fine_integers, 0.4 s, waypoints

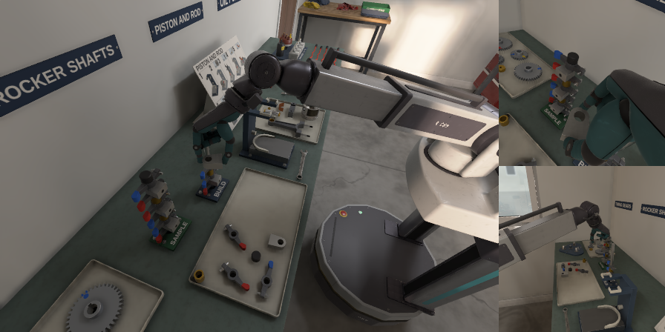R 710 415 243, -13 34 -93, 93 36 0, 21, tips 15 16 122, 15 73 123, 7 32 70, -8 29 64, -17 31 57. Base. Camera 499 749 624, 22 -66 -72, -93 -36 4
71046,41509,24349,-16001,-23201,-3008,2142,1454,1619,12179,1454,7297,12274,686,3226,7028,-754,2889,6415,-1689,3138,5655,0,0,0

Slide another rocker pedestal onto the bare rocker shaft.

76140,33706,28570,-20925,-19484,-3933,639,1550,3332,11866,1670,5636,11989,681,3189,7108,-777,2855,6372,-1576,3076,5767,1,-12,1
